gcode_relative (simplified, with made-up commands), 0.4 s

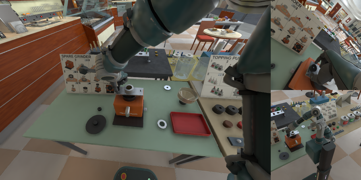R 482 141 199, 0 0 -100, 100 1 0, 22, tips 15 21 124, 15 72 125, 7 44 74, -10 40 66, -21 39 60. Base. Head 6 46. Camera 132 7 555, 69 7 -72, 10 -99 0

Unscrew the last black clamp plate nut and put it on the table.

G91 G1 X-1.1 Y2.7 Z1.2 A0.5 B-0.1 C-46.6 S22.5
